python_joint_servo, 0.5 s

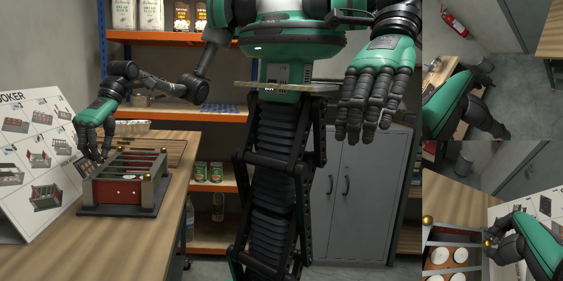R joints 15 13 -12 93 17 -68 -2, 529 -175 985, 1 -1 -100, 96 26 0, 9, tips 15 33 124, 25 58 126, 6 55 125, -10 43 56, -22 42 51. L joints -13 48 15 130 42 -79 20, 393 336 1115, 0 1 -100, -100 1 0, 96, tips 15 12 123, 21 -106 124, 4 -106 125, -13 -107 122, -28 -104 102. Torso joints 462. Base. Camera 852 445 1191, -74 -63 -24, -66 75 3
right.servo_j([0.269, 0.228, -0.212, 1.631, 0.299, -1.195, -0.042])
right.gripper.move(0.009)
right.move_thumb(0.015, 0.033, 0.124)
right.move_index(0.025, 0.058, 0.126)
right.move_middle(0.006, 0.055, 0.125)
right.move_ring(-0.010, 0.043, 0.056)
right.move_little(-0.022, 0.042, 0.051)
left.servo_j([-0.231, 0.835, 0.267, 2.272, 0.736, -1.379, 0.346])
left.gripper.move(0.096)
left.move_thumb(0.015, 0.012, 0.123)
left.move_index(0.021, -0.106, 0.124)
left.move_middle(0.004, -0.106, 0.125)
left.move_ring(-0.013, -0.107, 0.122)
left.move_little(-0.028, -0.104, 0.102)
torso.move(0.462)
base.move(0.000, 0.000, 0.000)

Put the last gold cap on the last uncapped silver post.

right.servo_j([0.410, 0.204, -0.304, 1.431, 0.268, -1.114, 0.053])
right.gripper.move(0.000)
right.move_thumb(0.018, 0.048, 0.120)
right.move_index(0.022, 0.046, 0.121)
right.move_middle(0.006, 0.051, 0.123)
right.move_ring(-0.010, 0.042, 0.056)
right.move_little(-0.022, 0.041, 0.051)
